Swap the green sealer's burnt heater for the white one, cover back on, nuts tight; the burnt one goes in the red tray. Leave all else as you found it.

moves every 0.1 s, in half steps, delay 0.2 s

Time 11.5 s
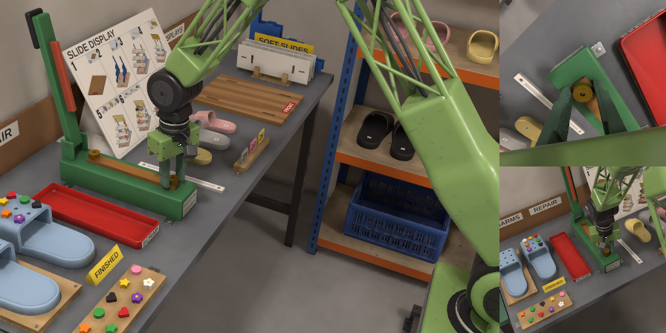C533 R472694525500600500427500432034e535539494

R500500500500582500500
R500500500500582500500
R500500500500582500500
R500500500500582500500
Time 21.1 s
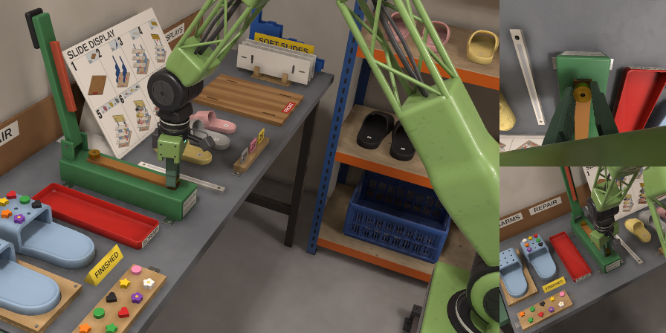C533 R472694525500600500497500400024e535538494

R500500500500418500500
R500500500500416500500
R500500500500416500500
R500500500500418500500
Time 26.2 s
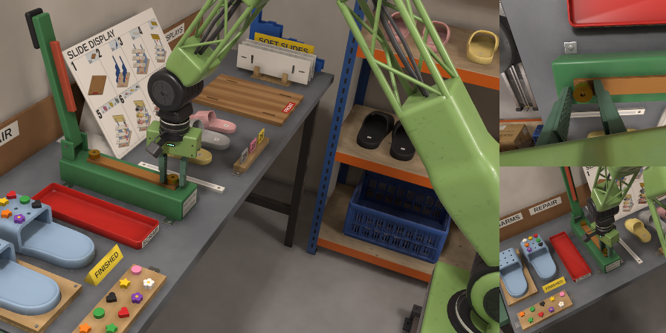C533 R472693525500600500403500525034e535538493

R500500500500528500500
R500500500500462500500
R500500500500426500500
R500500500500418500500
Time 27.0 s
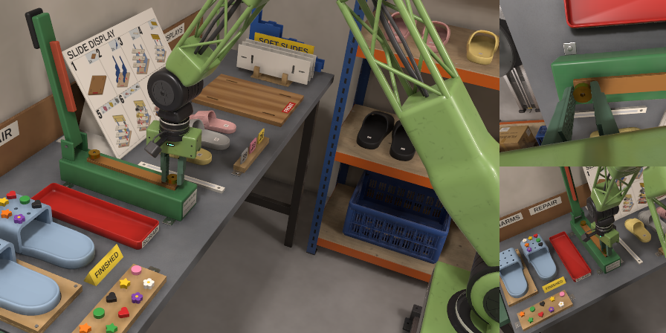C533 R472693525500600500401500513025e535538493

R500500500500418500500
R500500500500418500500
R500500500500418500500
R500500500500416500500
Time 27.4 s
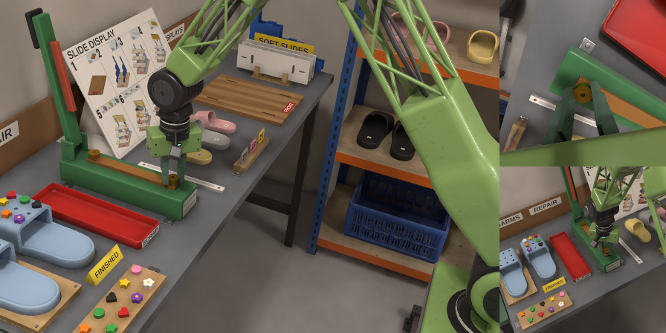C533 R472693525500600500411500454025e535538493

R500500500500416500500
R500500500500418500500
R500500500500418500500
R500500500500418500500
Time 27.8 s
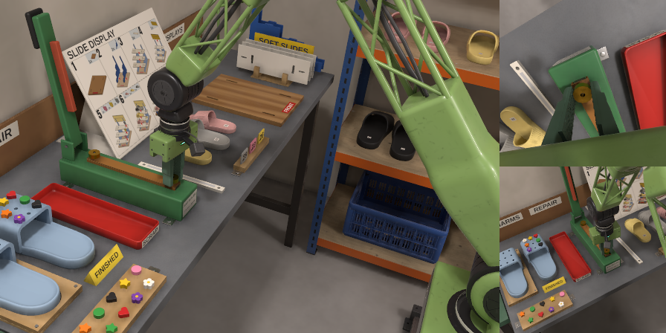C533 R472693525500600500455500411025e535538493

R500500500500418500500
R500500500500418500500
R500500500500416500500
R500500500500416500500
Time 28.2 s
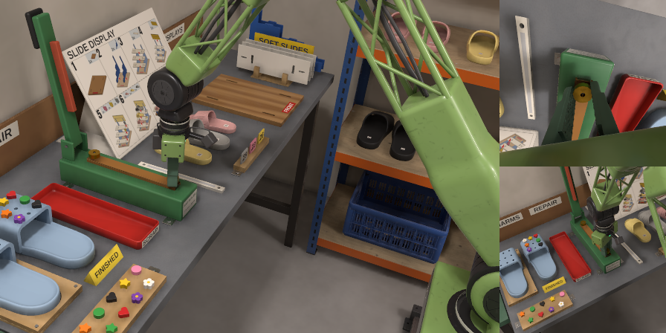C533 R472693525500600500514500401025e535538494

R500500500500418500500
R500500500500418500500
R500500500500418500500
R500500500500418500500
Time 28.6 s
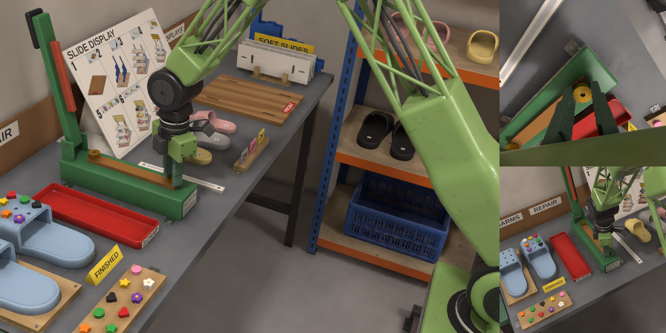C533 R472693525500600500569500427025e535538494

R500500500500418500500
R500500500500418500500
R500500500500416500500
R500498500500416500500
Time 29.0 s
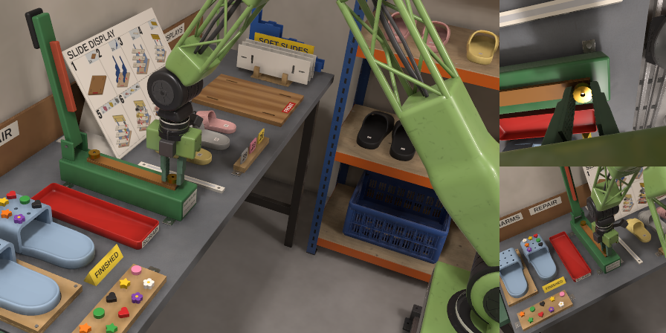C533 R472693525500600500598500480025e535538493

R500496500500418500500
R500494500500418500500
R500494500500418500500
R500496500500440500500
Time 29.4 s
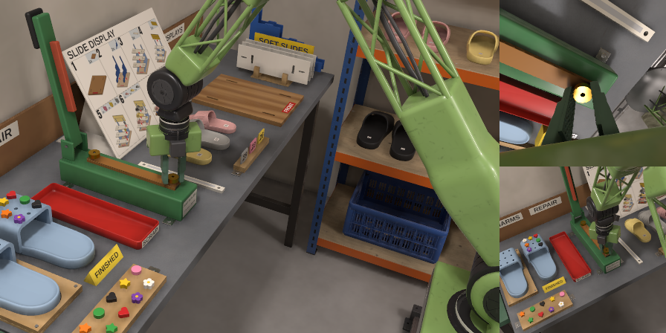C533 R472693525500600500588500547025e535538493

R500498500500472500500
hold
hold
R500494500
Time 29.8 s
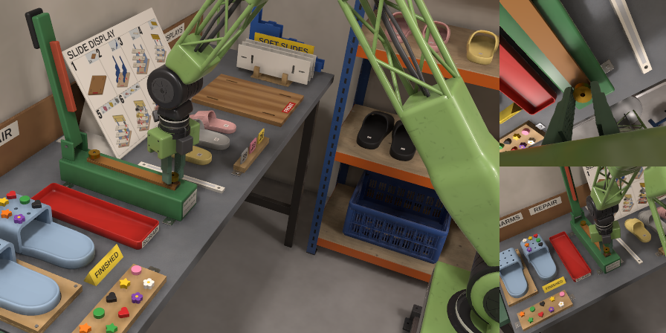C533 R472692525500600500567500575025e536538493

R499486502
R497480510
R494480521500504500500
R493486532500526500500
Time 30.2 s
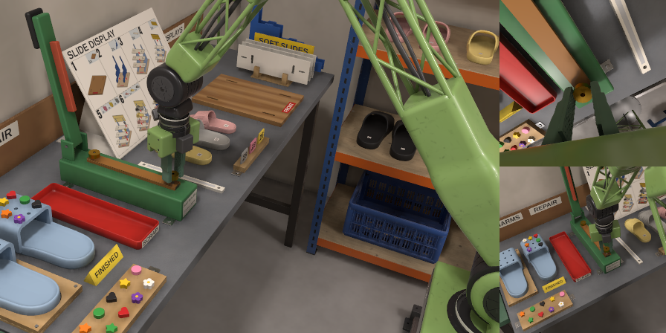C533 R472690525500600500566500575025e536537493

R489492542500550500500
R486500555500564500500
R484504561500566500500
R485514559502568501500
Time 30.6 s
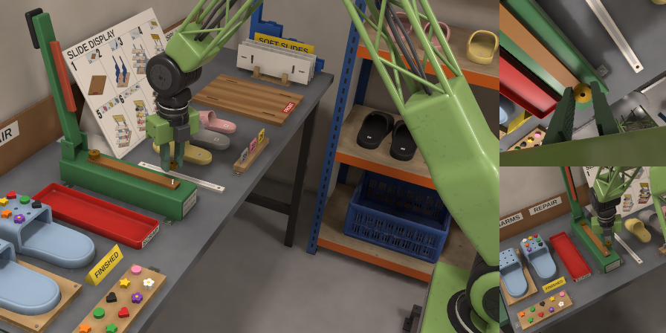C533 R470687532500600500579500561025e537537496

R485530549502568501500
R490556533500568500500
R495578519500566500500
R500582507500558500500
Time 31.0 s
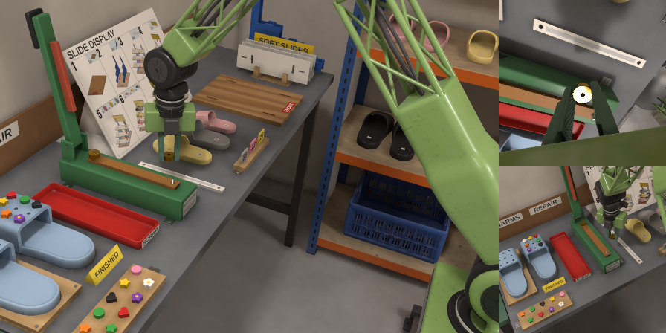C533 R467692545500600500600500509025e533545505

R499572502502548501500
R500552500502532501500
R500532500500514500500
R500516500500504500500
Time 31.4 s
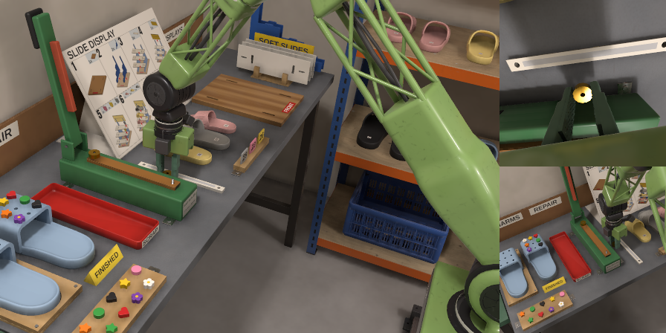C533 R467708546500600500595500469025e526553510

hold
hold
hold
R500500500500500500510
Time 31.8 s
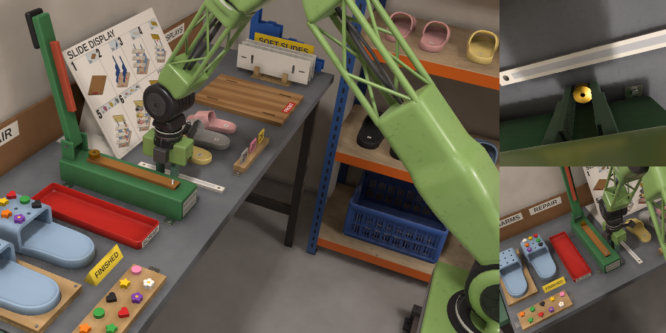C533 R467711546500600500594500465024e525555511

hold
hold
hold
R500496500500504500500
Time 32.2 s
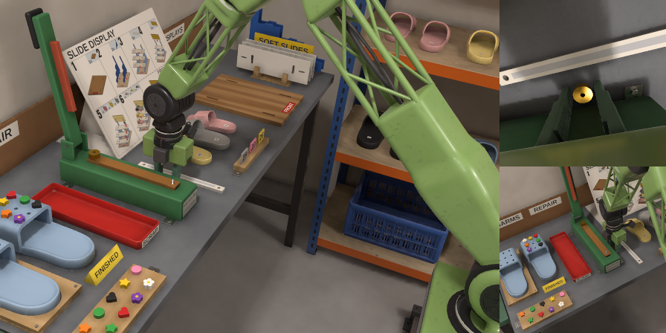C533 R467712546500600500594500465034e525555511

R500478500499518502500
R500458500499536502500
R500436500499554502500
R498426499497566500500
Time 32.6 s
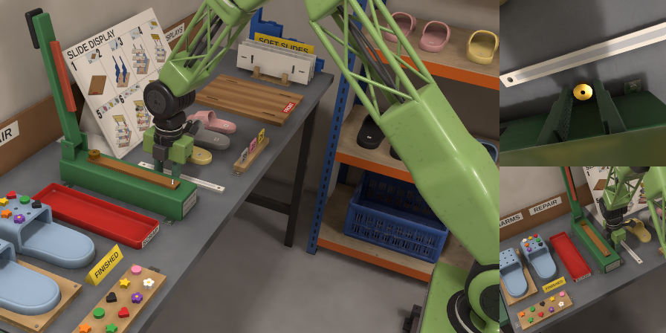C533 R467708546499600500590501457034e526553510

R493424500497572500500
R484434498499574502508
R472452497499574502500
R464466498500572503500
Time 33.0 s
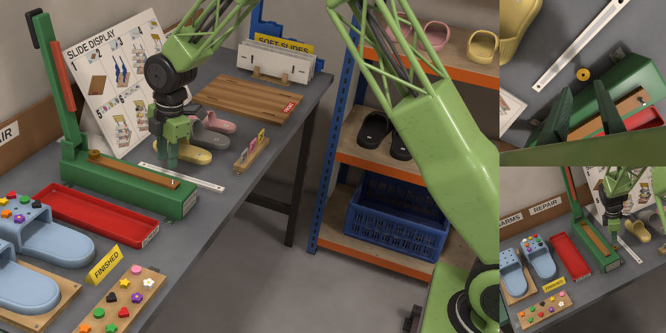C533 R466693546498600499559500419034e533545506

R453484499500572503500
R447492497500574503500
R440500497500574503500
R438502496500574503500
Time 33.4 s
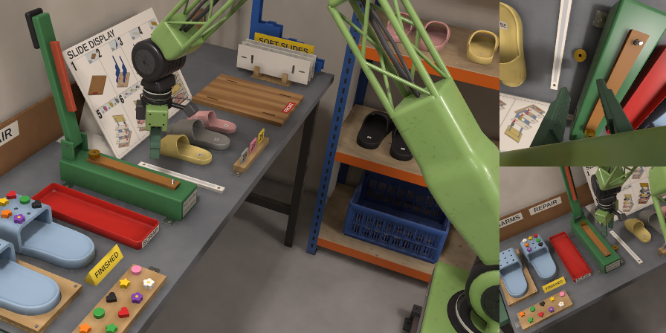C533 R457687546496600501508501400042e533544503

R438502496502574504500
R440502497502572504500
R438502496502572504500
R438500496500574503500
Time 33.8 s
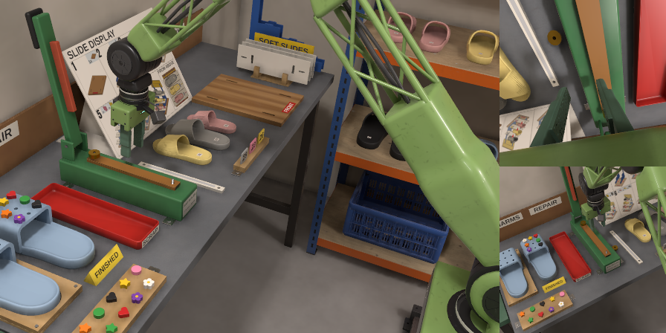C533 R444687545495600504455502411042e526549501

R441500495500572503500
R442504496502568504500
R454502498502554504500
R468500499500538503500
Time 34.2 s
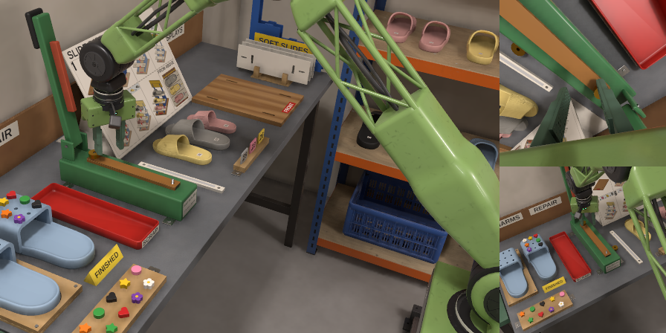C533 R431687544497600507416501446042e518555500

R486498499500520500500
R496500499
hold
R500500500
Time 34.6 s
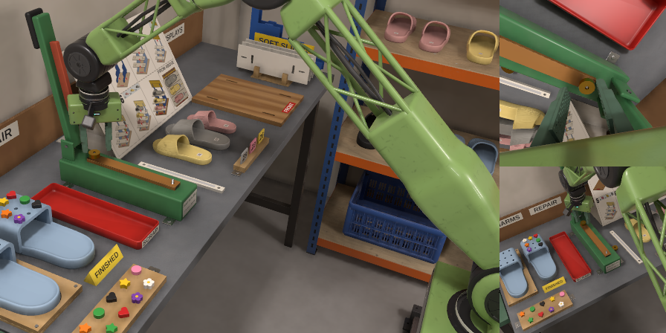C533 R425687544498600508405500468042e514559499

hold
hold
R493516502502500501494
R489528504
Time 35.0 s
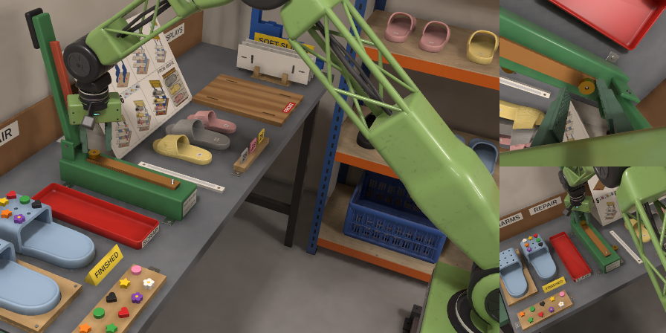C533 R425687544498600508405500468042e514559499

R490534503
R496526502
R500514500
hold
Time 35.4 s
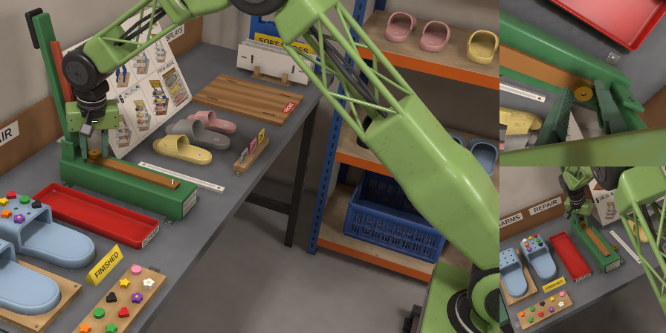C533 R424693544497600509405500468036e511563500

R500500500499500502486
hold
R500502500
hold
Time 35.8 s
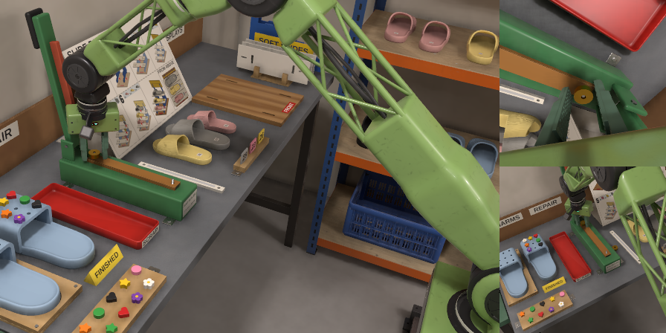C533 R424694544497600508405499468031e511563500

hold
R500500500500500500495
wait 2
R500500500500470500490
R500500500501440498500
R502500501501426498500
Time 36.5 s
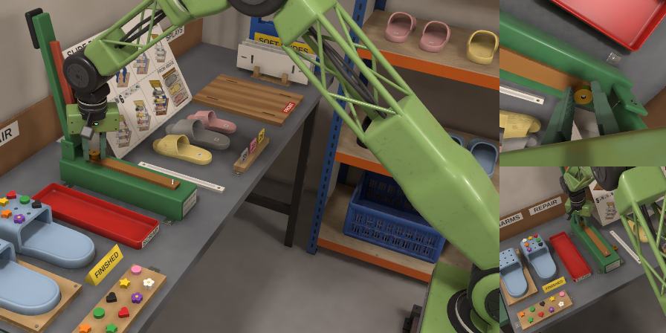C533 R424694544496600508406499466026e511563500

R502500501500424500500
R502500501501424498500
R502500501501426498500
R502500501500426500500
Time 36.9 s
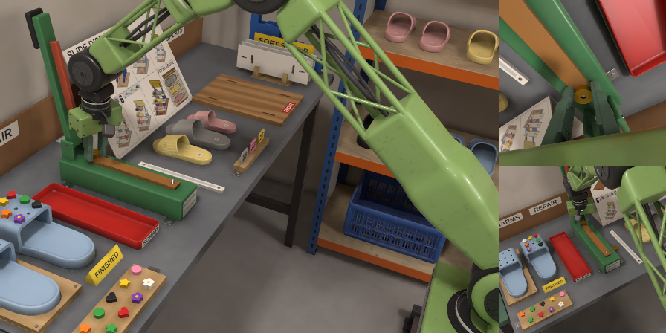C533 R424694545492600505443500418026e513562501

R502500501500426500500
R500500500501426498500
R500500500501426498500
R500500500500424500500
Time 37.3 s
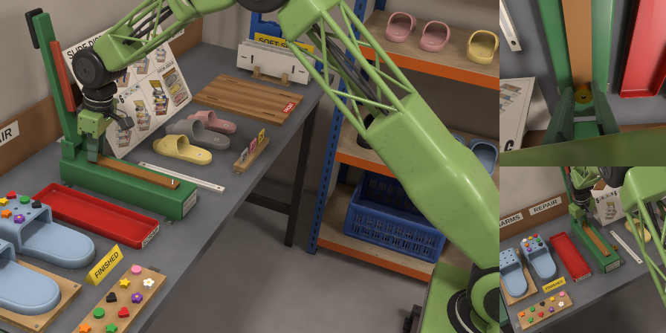C533 R424694545491600501488500401026e513562503

R499500502502424501500
R500500500502444501500
R500500500502476501510
R500500500500514500508
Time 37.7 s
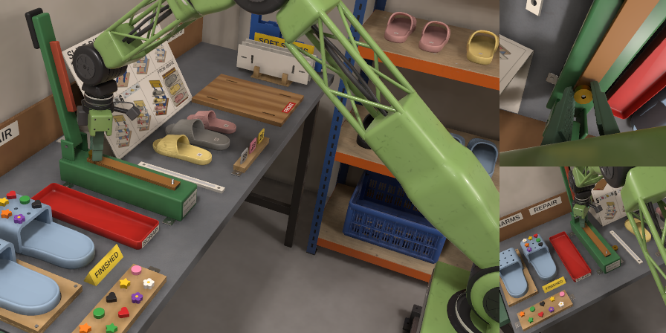C533 R424694545492600496541500409026e513563505

R500500500500550500500
R500500500500570500500
R501500498502574501500
R501500498500574500500
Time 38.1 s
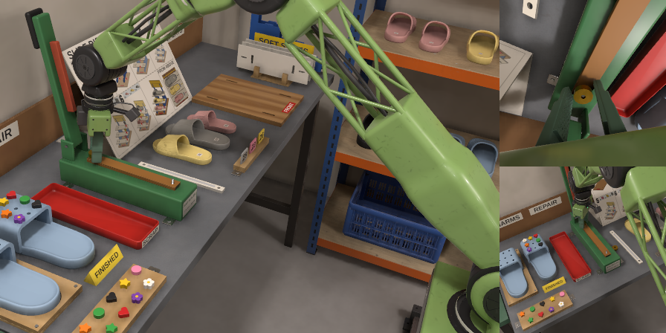C533 R424694545492600498524500403034e513563505

R500500497500574500500
R498502499500574500500
R498500499500574500500
R500498500500572500500
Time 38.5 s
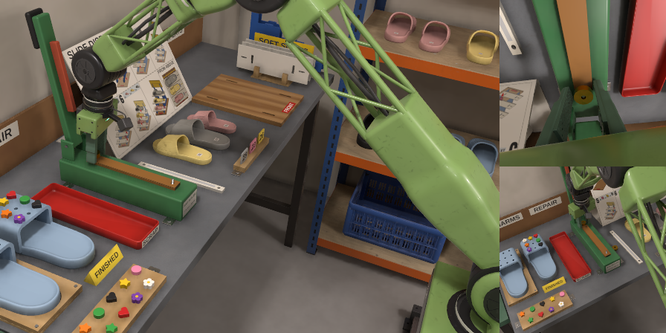C533 R424694545492600503469500405034e513562503

R500500500500574500500
R500500500500574500500
R498500496500576500500
R499500494500548500483
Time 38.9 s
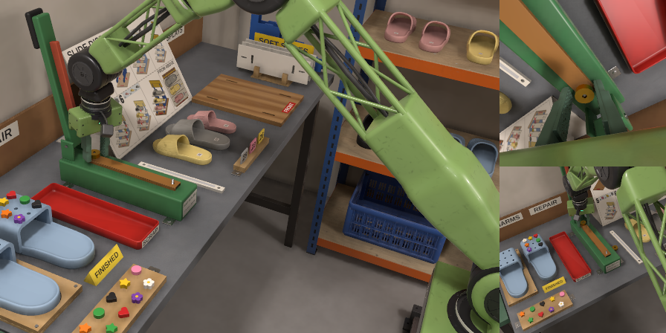C533 R424694545494600507424500435035e512562501

R500502500500488500500
R502500501500442500500
R500498500500426500500
R499498502500426500500
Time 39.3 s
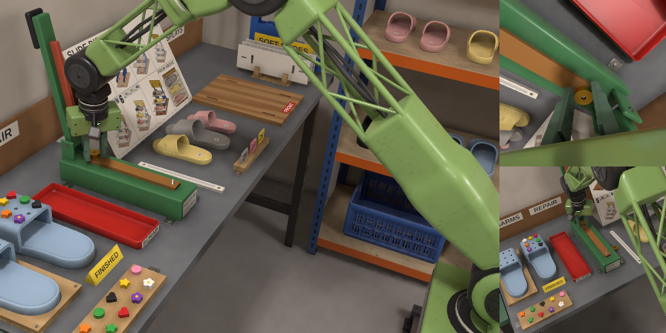C533 R424694544495600508416500446027e511563500

R500498503500426500500
R500498503500426500500
R499498502500426500500
R499498502500428500500
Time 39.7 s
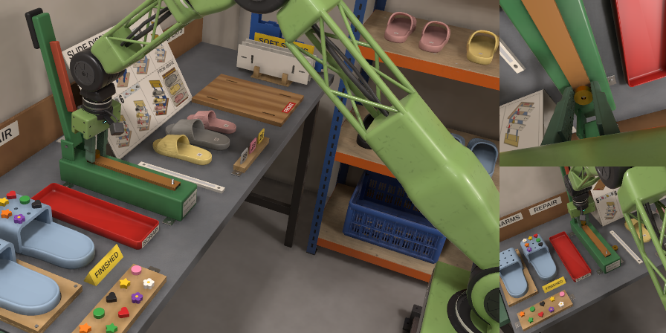C533 R424694545492600504456500410026e513562502

R499498502500426500500
R499498502500426500500
R499498502500424500500
R499498502502434501500
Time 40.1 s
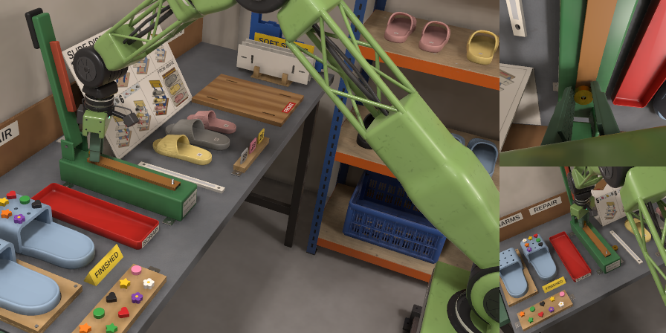C533 R424694545491600499510500400026e513562504

R498498499502462501500
R498498499
hold
hold
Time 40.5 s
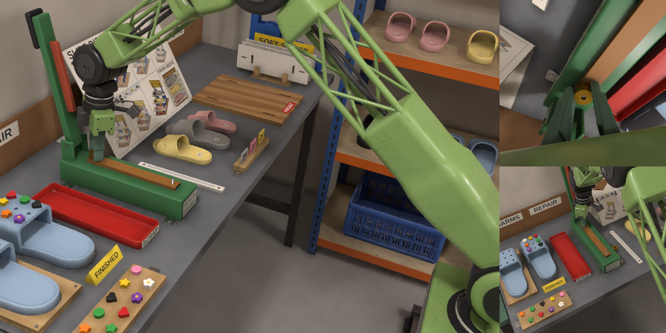C533 R424694545492600496546500411026e513563505

R498498499500532500510
R498498499500562500508
R501500498500576500500
R501502498500576500500
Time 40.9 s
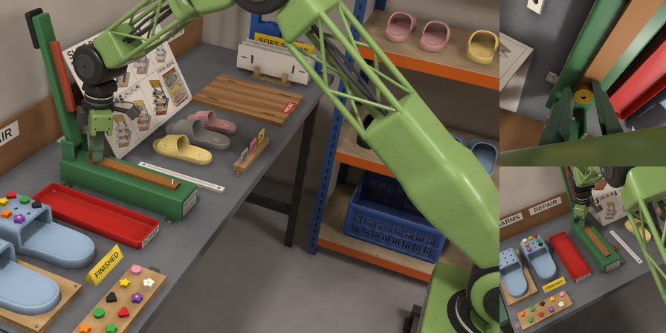C533 R424694545492600497532500405035e513563505

R501500498500574500500
R500500497500572500500
R500500500500572500500
R498500499500574500500
